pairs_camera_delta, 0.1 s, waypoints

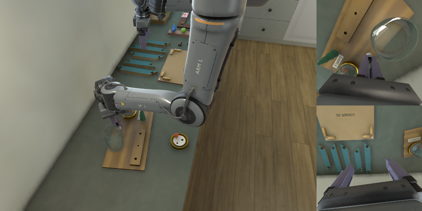R -61 -314 1094, 4 66 75, -14 75 -65, 94. L -176 74 969, 4 66 75, -94 28 -19, 10. Base. Camera 1657, -4 -66 -75

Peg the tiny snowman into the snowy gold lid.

R: position x=+0 y=+0 z=+0 | L: position x=+2 y=-13 z=-14 rotation rx=+0.0 ry=-0.2 rz=+0.0 grip=-10 | base forward=+0 left=+0 turn_left=+0.0
